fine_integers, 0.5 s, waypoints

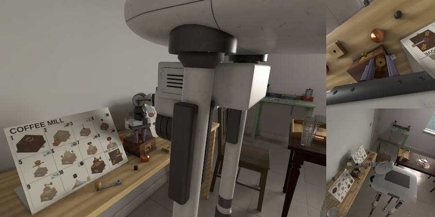R 605 -209 92, 0 1 -100, 26 97 1, 31. Base. Camera -17 412 490, 59 -77 -24, -79 -61 3
60547,-20883,9246,4059,31121,147,3131,0,0,0

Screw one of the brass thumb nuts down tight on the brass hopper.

60587,-20841,9274,-3581,31126,169,3131,-6,-4,0
